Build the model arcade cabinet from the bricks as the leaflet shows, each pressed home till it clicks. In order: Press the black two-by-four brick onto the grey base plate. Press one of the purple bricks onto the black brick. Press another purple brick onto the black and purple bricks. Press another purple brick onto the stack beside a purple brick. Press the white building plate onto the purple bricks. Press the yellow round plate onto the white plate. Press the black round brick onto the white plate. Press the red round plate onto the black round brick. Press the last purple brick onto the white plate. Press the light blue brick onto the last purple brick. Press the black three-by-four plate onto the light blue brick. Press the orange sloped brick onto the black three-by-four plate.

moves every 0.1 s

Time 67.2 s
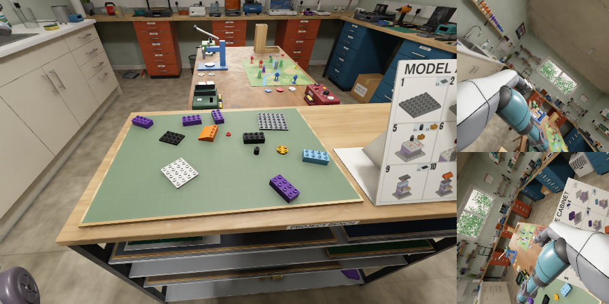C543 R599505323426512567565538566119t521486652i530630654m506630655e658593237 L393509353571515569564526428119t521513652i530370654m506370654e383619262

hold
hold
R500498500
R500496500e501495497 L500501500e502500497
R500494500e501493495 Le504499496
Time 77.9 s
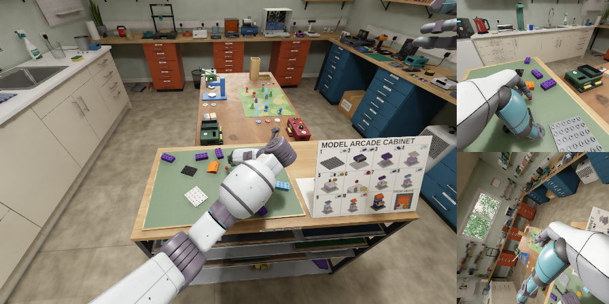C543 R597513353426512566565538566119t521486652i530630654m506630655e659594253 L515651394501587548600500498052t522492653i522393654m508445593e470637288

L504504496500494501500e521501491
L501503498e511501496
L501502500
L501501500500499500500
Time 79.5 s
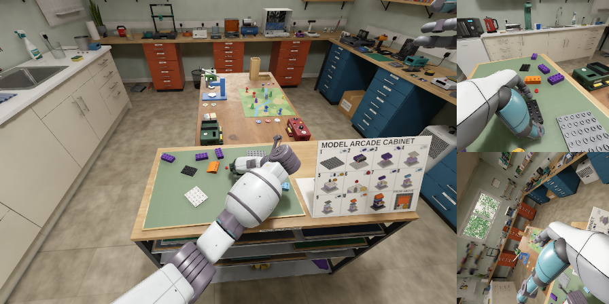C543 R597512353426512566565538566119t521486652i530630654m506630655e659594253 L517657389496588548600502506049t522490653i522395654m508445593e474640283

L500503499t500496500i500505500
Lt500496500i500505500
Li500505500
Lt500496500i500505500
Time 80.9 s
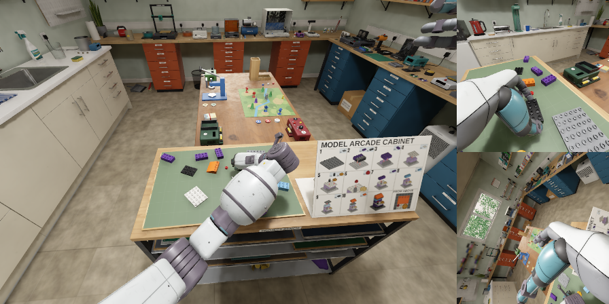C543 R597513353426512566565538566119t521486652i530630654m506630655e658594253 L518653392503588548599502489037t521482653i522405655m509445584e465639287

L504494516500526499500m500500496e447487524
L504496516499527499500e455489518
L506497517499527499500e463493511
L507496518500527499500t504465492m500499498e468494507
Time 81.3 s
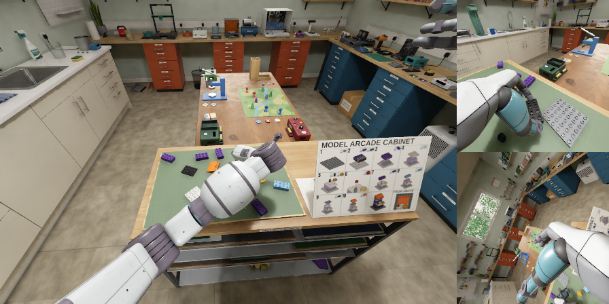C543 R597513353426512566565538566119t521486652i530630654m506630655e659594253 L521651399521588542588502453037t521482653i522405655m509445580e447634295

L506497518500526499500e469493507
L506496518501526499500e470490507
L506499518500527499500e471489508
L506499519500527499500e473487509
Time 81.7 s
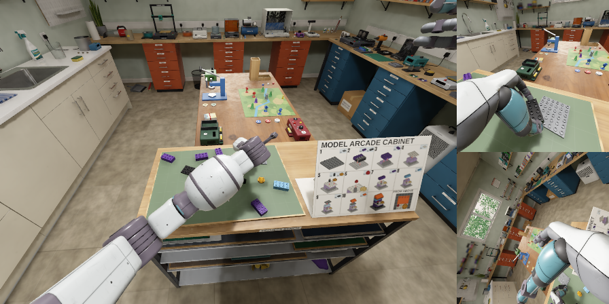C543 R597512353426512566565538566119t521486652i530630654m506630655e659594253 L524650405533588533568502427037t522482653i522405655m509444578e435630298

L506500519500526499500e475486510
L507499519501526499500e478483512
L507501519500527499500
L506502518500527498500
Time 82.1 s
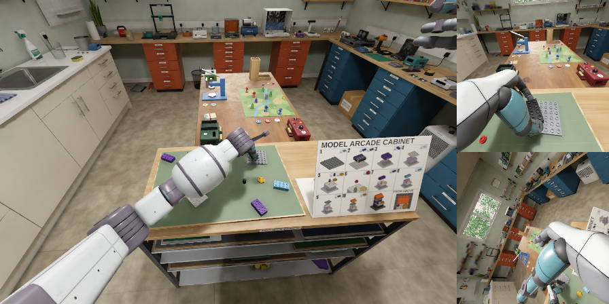C543 R597512353426512566565538566119t521486652i530630654m506630655e659594253 L528650414544589515530502405037t522482653i522405655m509444578e427622304

L506503517500525498500
L504505513500519499500
L502506509501513499500
L501506505501508499500
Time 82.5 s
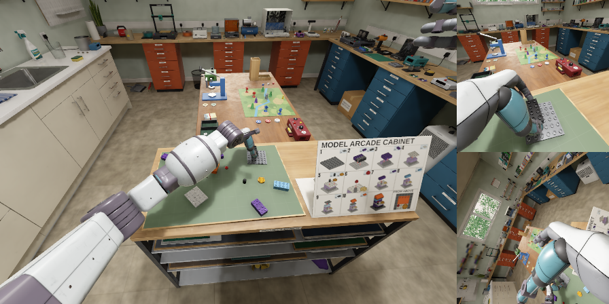C543 R597513353426512566565538566119t521486652i530630654m506630655e659594253 L530652418547588503504501400037t522482653i522405655m509444578e424616309

L500504503500504499500
L501502502500502499500
hold
L500501500500501500500
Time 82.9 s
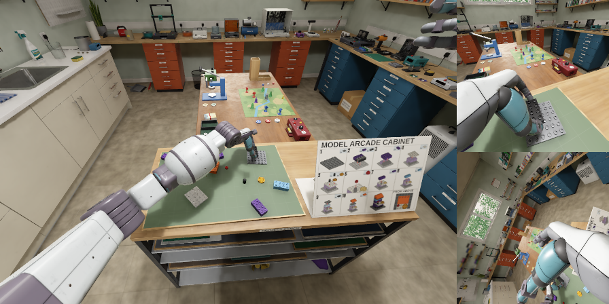C543 R597513353426512566565538566119t521486652i530630654m506630655e659594253 L531653419548588500497502400037t522482653i522405655m509444578e424615309

hold
hold
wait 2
L500502501
L499505502500501501500
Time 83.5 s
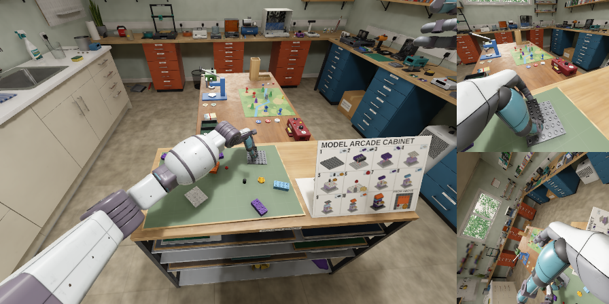C543 R597513353426512566565538566119t521486652i530630654m506630655e659594253 L531654420548588500497502400037t522482653i522405655m509444578e424615309

L499505501
L500503500
L500503500
L500503500e499498501
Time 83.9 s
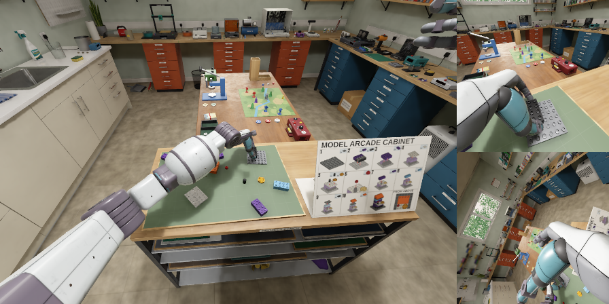C543 R597513353426512566565538566119t521486652i530630654m506630655e659594253 L530655420547588500496502400037t522482653i522405654m509444578e425615309

L500504500
L500506500
L500508500
L500508500501500500500
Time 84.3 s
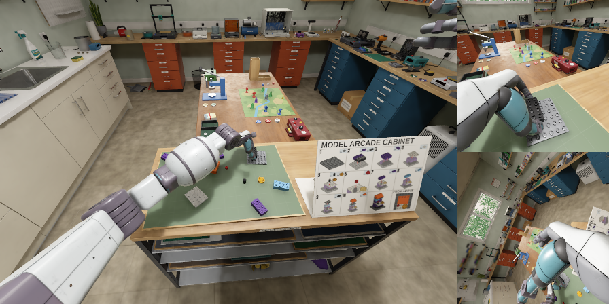C543 R597513353426512566565538566119t521486652i530630654m506630655e659594253 L530658420547588499496502400037t522482653i522405654m509444578e425615309

L500510500
L500513499501500500500t501464492
hold
L502512500
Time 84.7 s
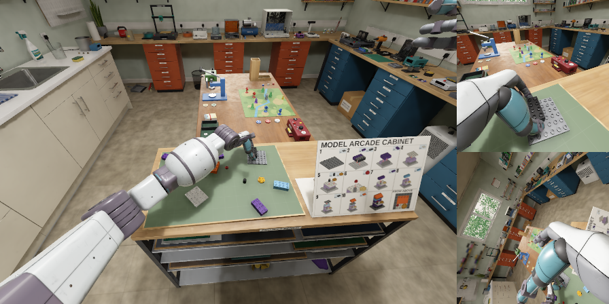C543 R597513353426512566565538566119t521486652i530630654m506630655e659594254 L530658421548588499495502400037t525481653i522405655m509444578e425616310

hold
hold
L501508500t499473495i503527494
L500505500501499500500t500491499i501509499
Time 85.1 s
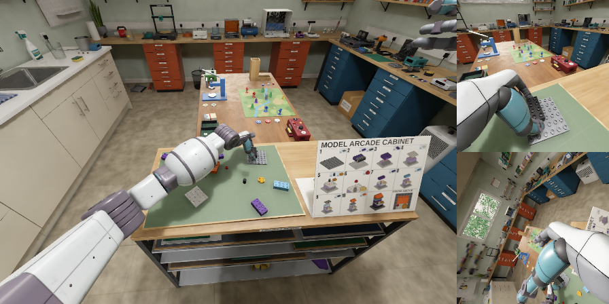C543 R597513353426512566565538566119t521486652i530630654m506630655e659594253 L530658420547588498495501400037t525482653i521404654m509444578e425615310

L500503500t500501500i501500500
L499501500501500500500
L499499499t499501500i500499500
L500498499t499501500
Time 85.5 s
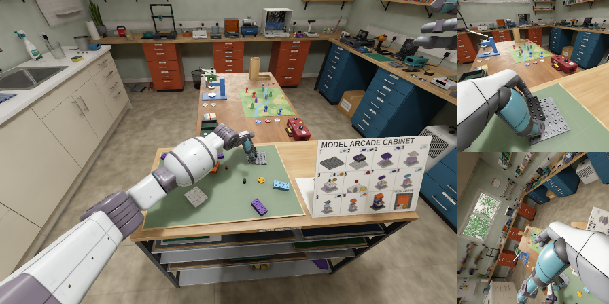C543 R597512353426512566565538566119t521486652i530630654m506630655e659594253 L529658419548588498495501400041t525484653i522402655m509444578e424616309

L500494500t499503500i499498500
L500490500t499506500i500494500m500501504
L500488500t497506500i500493500m500500507
L501489499t496497500i500502500m500501514
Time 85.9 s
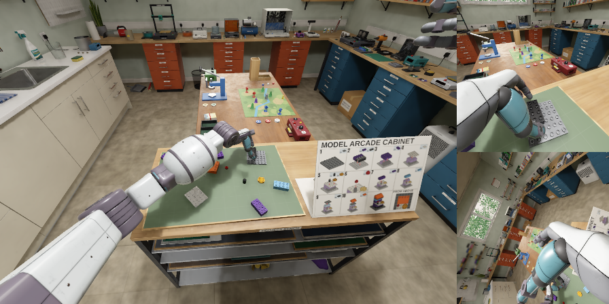C543 R597512353426512566565538566119t521486652i530630654m506630655e659594253 L529654420548588499495502400049t523489653i521396655m509445584e423615310

L502490499501499500500t497491500i500509500
L504493499502498500500t499487500i500512500
Lt500488500i501511500
L502502500t500490500i501506500
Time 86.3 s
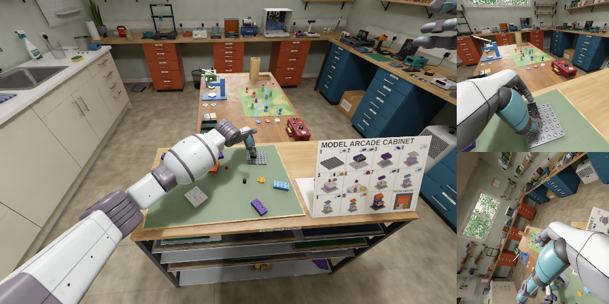C543 R597512353426512566565538566119t521486652i530630654m506630655e659594253 L530651419548588501497503400028t521476653i522410655m509446593e423615310

Lt500492500i501505500
Lt500492500i500505500
Lt500502500
Li500505500
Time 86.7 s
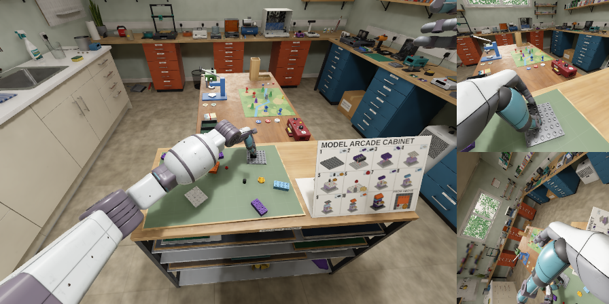C543 R597512353426512566565538566119t521486652i530630654m506630655e659594253 L531651420548588501497503400020t521471653i522415655m509446593e424615309

Lt500497499i500502499
Lt501484497i502511497m500500497
Lt502472493i503522493m500501496
Lt503469490i505528490
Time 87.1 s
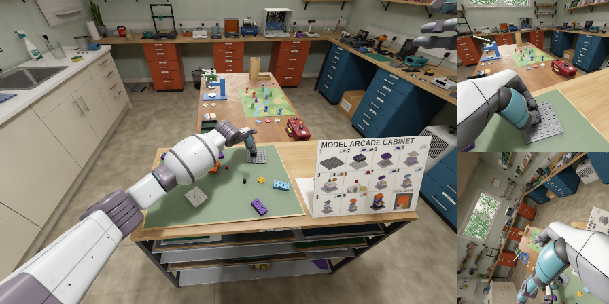C543 R597513353426512566565538566119t521486652i530630654m506630655e659594253 L531652420548588501497503400000t522452649i525432650m509446590e424615309

Li503520493m500500496
Lt499516505i497484506m500500503
Lt499517505m500500503
L500501500i498485504
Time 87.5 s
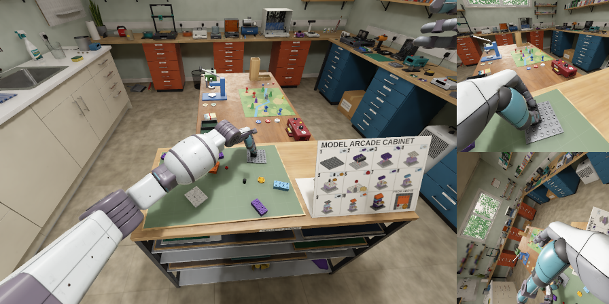C543 R597513353426512566565538566119t521486652i530630654m506630655e659594253 L531652420548588501497503400008t522462652i523421655m509446591e424615309

L500503500i499494501m500499502e498498502
L500505500
L499507500
L499509499501500501500
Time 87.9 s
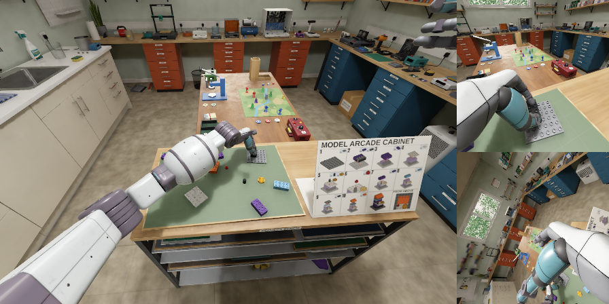C543 R597512353426512566565538566119t521486652i530630654m506630655e659594253 L531652420548588502497504400014t522466653i523418655m509446593e423615310

L500512499501500501500
L500515499501500500500t499500500
L499518500501500500500
L499518500499500501500t498499500i499500500
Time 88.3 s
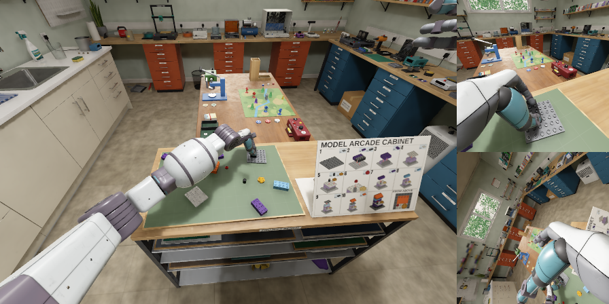C543 R597513353426512566565538566119t521486652i530630654m506630655e659594254 L531654420548587505497507400014t523466653i524419655m509445593e423616309

L500516501495500502500
L501516501493499502500t498498500i499503500
L500517501492499502500t499495499i500506499m500500497
L500517500493500501500t500491498i500508498m500501496
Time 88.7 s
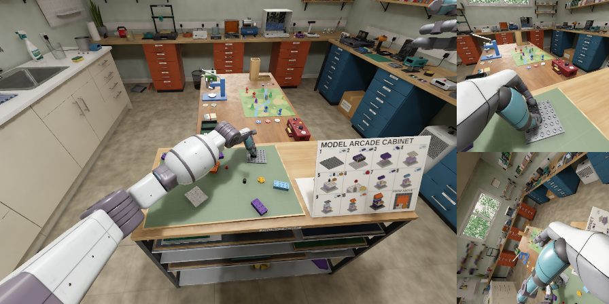C543 R597513353426512566565538566119t521486652i530630654m506630655e659594254 L531653421548588500497502400013t522466653i524420654m509445591e424615311

Lt500492498
Li500506499m500500496
L500517499496500502500t500492498i500506499m500500496
Lt500490498i500508499m500500496
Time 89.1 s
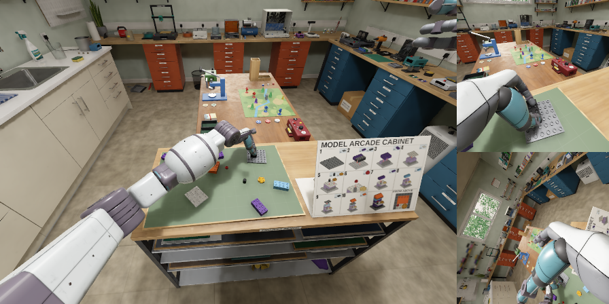C543 R597513353426512566565538566119t521486652i530630654m506630655e659594254 L531653421548587499497501400012t522465653i524421654m509446587e425614311

Lm500500496
L500514499497500501500t500491498i500507499m500500496
L500509499498500501500t500493498i500504499m500500496
L499502499499500501500t500495499i499501500m500500497
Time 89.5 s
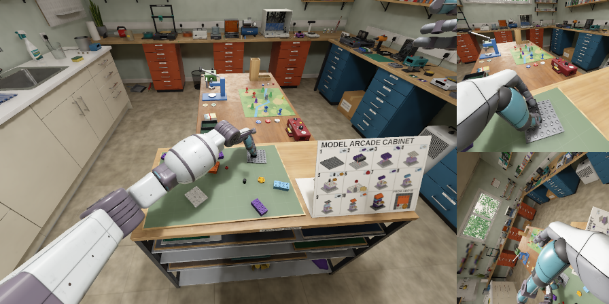C543 R597513353426512566565538566119t521486652i530630654m506630655e659594253 L531653420548588499497501400010t522465653i524423654m509446581e424614310

L499494500500500501500t500497499i499500500m500499498
L499490501500500500500t499498500i499499500m500499501
Lm500500504
L500498499t499503501i499496501m500501508
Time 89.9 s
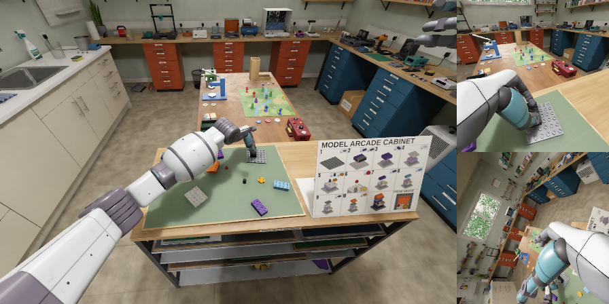C543 R597512352426512566565538566119t521486652i530630654m506630655e659594253 L530650420548588500497501400009t521463653i523422654m509446583e423614310

Lm500500506
Lm500500503
Lt500501500i500499500m499500503
R500500500 L500500500
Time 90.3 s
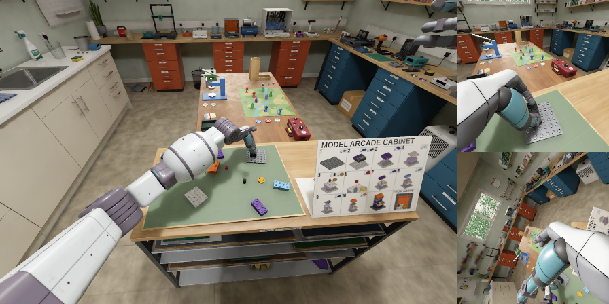C543 R597512353426512566565538566119t521486652i530630654m506630655e659594253 L530650420548588499497501400012t521465653i523419655m509446589e423614310

L500501500m500500503
L501502500m500500503
hold
Lm500499502
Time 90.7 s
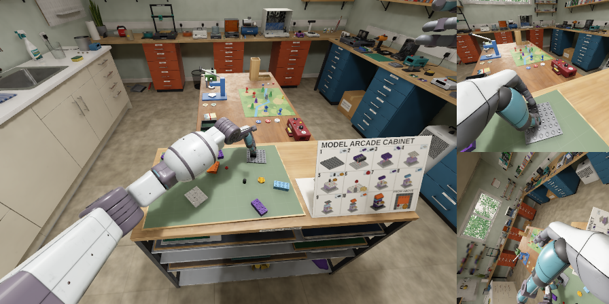C543 R597512352426512566565538566119t521486652i530630654m506630655e659593253 L531650420548588499497501400013t521465653i523418655m509446592e424614310

hold
hold
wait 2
L500503500
hold
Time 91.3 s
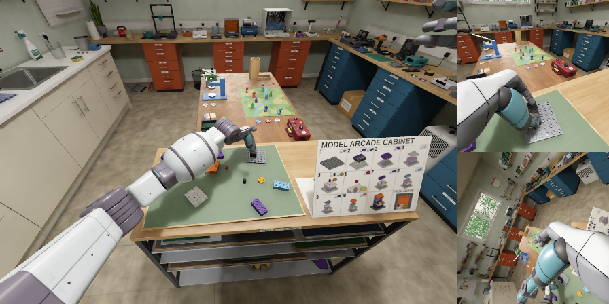C543 R597512352426512566565538566119t521486652i530630654m506630655e659593253 L530651420548588499497501400013t521465653i523418655m509445593e424614310

L500502499
hold
hold
L500493498
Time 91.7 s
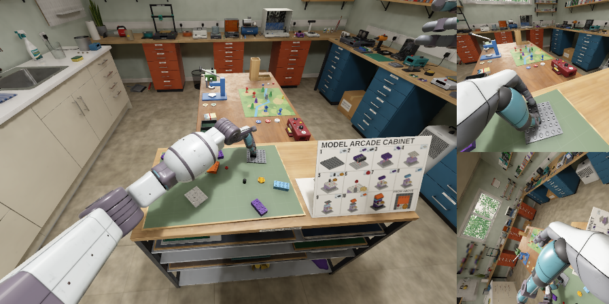C543 R597512352426512566565538566119t521486652i530630654m506630655e659593253 L530651420548588499497501400013t521465653i523418655m509445593e424614310

L500486493500498500500
L500484479500494500500
L500488463500491500500t501502500i500498500
L499492453500489501500t500506500i499495500e487520480
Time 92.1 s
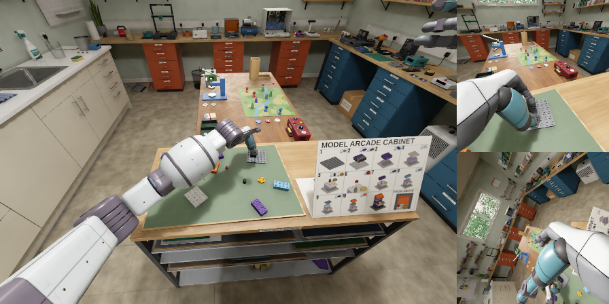C543 R597512353426512566565538566119t521486652i530630654m506630655e659594253 L530644409548588504507501400014t521466653i523417655m509445593e420617306

L499494449500488501500t500509500i499492500e489520479
L500498448499488501500t500511500i498490500e494521478
L500501448499488502500t500511500i499489500e498522477
L501503448499489502500t500511500i499489500e501521477
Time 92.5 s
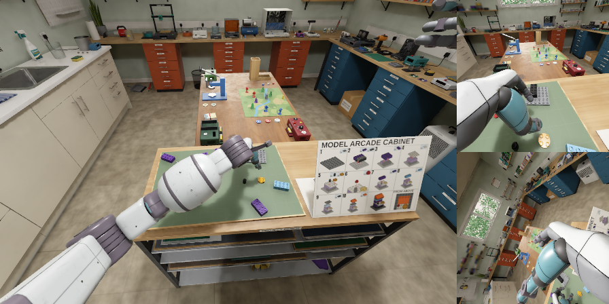C543 R597512352426512566565538566119t521486652i530630654m506630655e659593253 L530643387545588513525502403033t521479653i521405655m509445593e417626297

L501504448499489502500t500511500i500489500e503521477
L500504448499488501500t500511500i500489500e505520478
L501506448499488501500i500493500e508520478
L501508450499489502500e510520478
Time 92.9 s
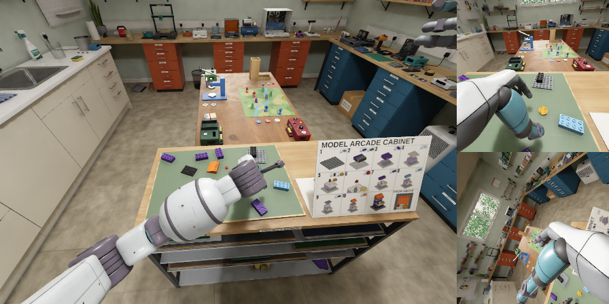C543 R597512352426512566565538566119t521486652i530630654m506630655e659594253 L530644369542588520539502408050t521490653i521394655m509445593e418635287

L501510452499489502500e512519478
L501511459499490502500e511516480
L501511468499492502500e510513484
L501511479499495501500e507509488
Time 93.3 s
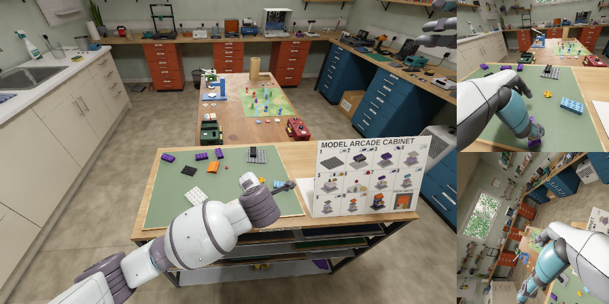C543 R597512352426512566565538566119t521486652i530630654m506630655e659593253 L529649350537589526553502415052t521491653i521393655m509445593e422642278

L501511487499497501500e504506491
L500507494e503503495
L500505496499499500500e502502497
L500504497e501502499
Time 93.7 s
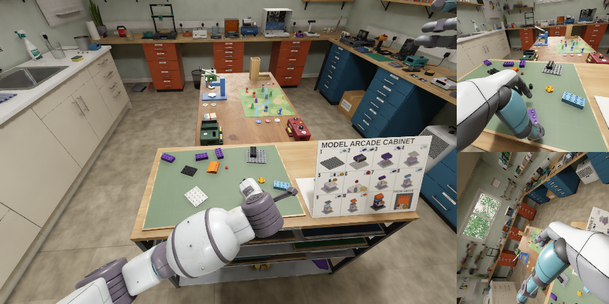C543 R597512352426512566565538566119t521486652i530630654m506630655e659593253 L529651348536590526555502417052t521491653i521393655m509445593e423644275

Le501500500
hold
hold
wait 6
L500499500
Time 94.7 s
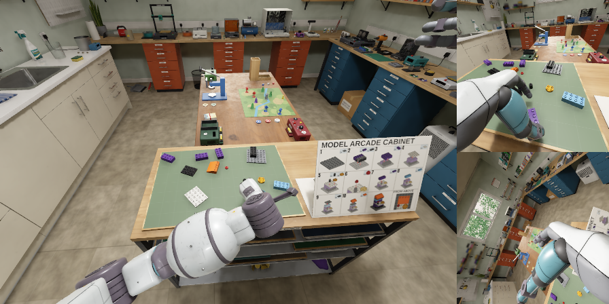C543 R597512352426512566565538566119t521486652i530630654m506630655e659593253 L530651347536590526555502417052t521491653i521393655m509445593e423644275

hold
hold
hold
L500492503500502501500
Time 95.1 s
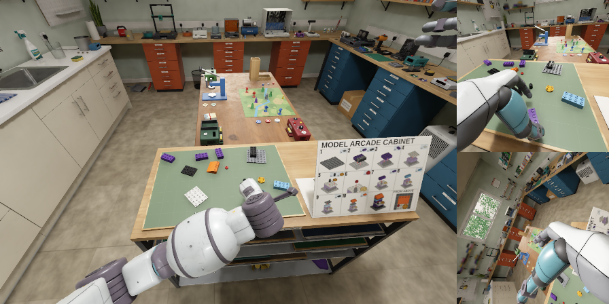C543 R597512352426512566565538566119t521486652i530630654m506630655e659593253 L530651347536590525555502416052t521491653i521393655m509445593e423644275

L500485507499506503500
L501484516498514505500
L501488524496521507500t500497500e484475531
L501490529496525508500t500493500i500503500e481469535
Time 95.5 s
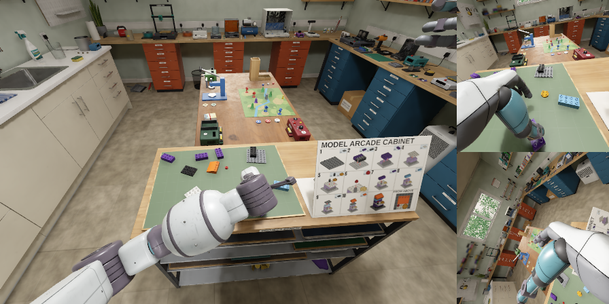C543 R597512352426512566565538566119t521486652i530630654m506630655e659593253 L530645355533593514534502406050t521490653i521393655m509445593e420638284

L502492531497526509500t500490500i500507500e483468533
L502495531498526509500t500489500i500510500e485469530
L502495531499526509500t500490500i500511500e488469529
L502496531500526509500t500498500i500510500e490470527
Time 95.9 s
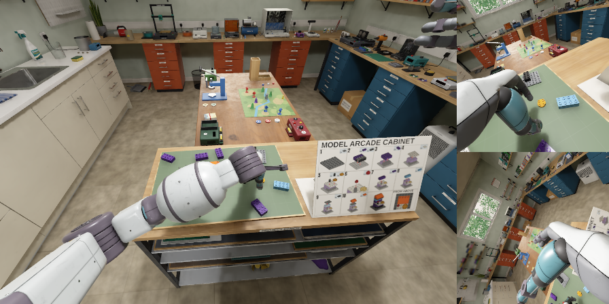C543 R597512353426512566565538566119t521486652i530630654m506630655e659594253 L530643367521598501496502400032t521477653i521405655m509445593e415625298

L502497531501525509500t500498500i500505500e493470526
L503498531502525508500t500498500i500503500e495470524
L503499531503526508500
L503499531504526508500i501505499m500500499
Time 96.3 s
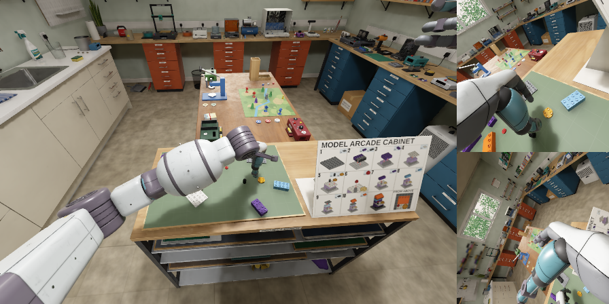C543 R597512353426512567565538566119t521486652i530630654m506630655e659593253 L531643380507600499459502409029t521476653i522409655m509445593e413612308

L503500531504526507500i500501500m500501500
L502500530505526507500
L502501530506525506500m500500501
L502502530507525506500
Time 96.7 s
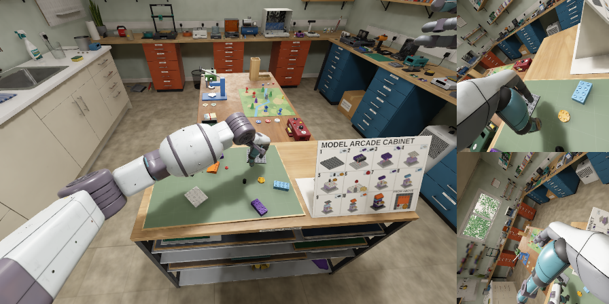C543 R597512353426512567565538566119t521486652i530630654m506630655e659593253 L531643394496600506429502430027t521475653i522409655m509446593e415601316

L501503529508525505500e505478514
L501503529508526504500e506480513
L501503528509526504500
L501505527509525503500
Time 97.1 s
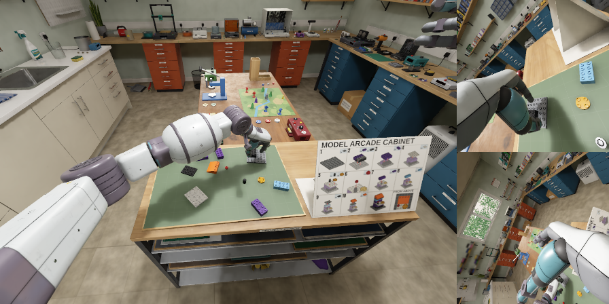C543 R597512353426512567565538566119t521486652i530630654m506630655e659593253 L532644406494598520407502462028t521475653i522409655m509446593e418593322

L500505527509525502500
L500507526509525501500
L500509525510524501500
L500509519508519500500
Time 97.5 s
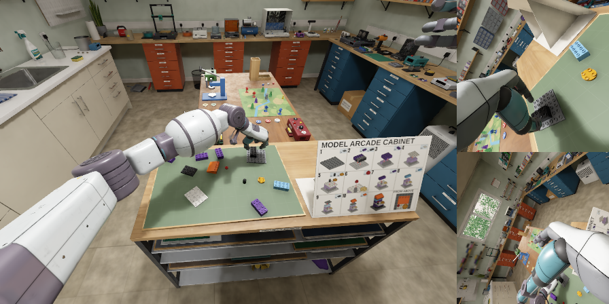C543 R597512352426512567565538566119t521486652i530630654m506630655e659593253 L532647418502594534400503497028t521475653i522409655m509446593e424591324

L500509512505513500500
L499507507503508500500
L500505503502505500500
L500503502
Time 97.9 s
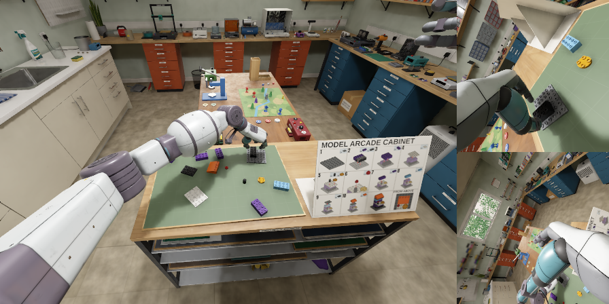C543 R597512352426512566565538566119t521486652i530630654m506630655e659593253 L532649420506593537400503508028t521475653i522409655m509446593e428592324

L499502501501501500500
hold
hold
hold
L499507500
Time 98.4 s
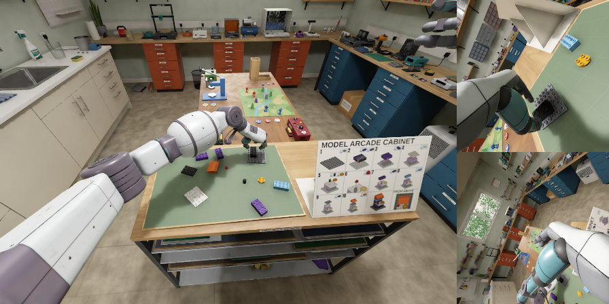C543 R597512352426512566565538566119t521486652i530630654m506630655e659593253 L532650421506592538400503509028t521475653i522409655m509446593e428593324

L498514500501500500500
L499516499
L499512500t500498500i500503500e500502499
L499508500t501495500i501507500
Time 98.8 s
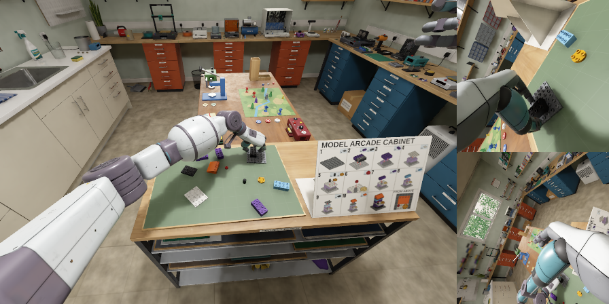C543 R597512352426512566565538566119t521486652i530630654m506630655e659593253 L532655421506592539400503509027t521475653i522410655m509446593e428595323

L500505500
L500503500t500495500i501507500
L500501500t500496500i501506500
Lt500496500i501506500
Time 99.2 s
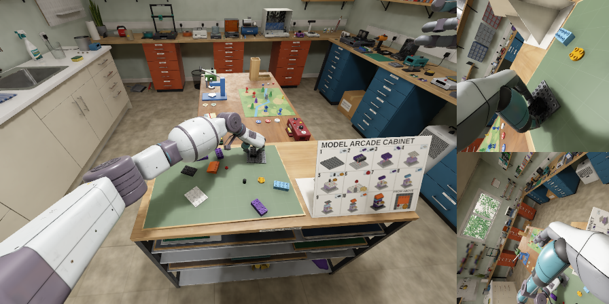C543 R597512353426512566565538566119t521486652i530630654m506630655e659593253 L531657421506592539400503509017t521469653i523418655m509446593e428595323

Lt500496500i500501500
Lt500495499i501507498m500500499
Lt501483495i503520494m500500496
Lt503471491i505531489
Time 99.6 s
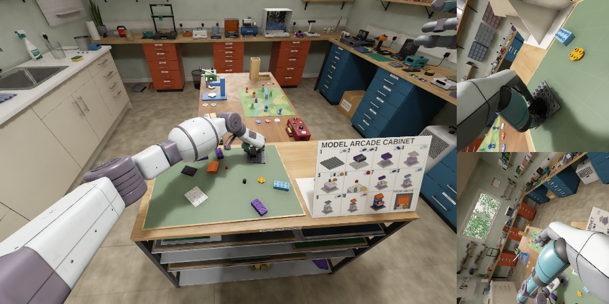C543 R597512353426512566565538566119t521486652i530630654m506630655e659594253 L531657421506592539400503509014t521467653i524421655m509445591e429595323

Lt504467488i506534486m500500496
Lt504466488m500500496
Lm500500496
L500503501500500501500m500500496
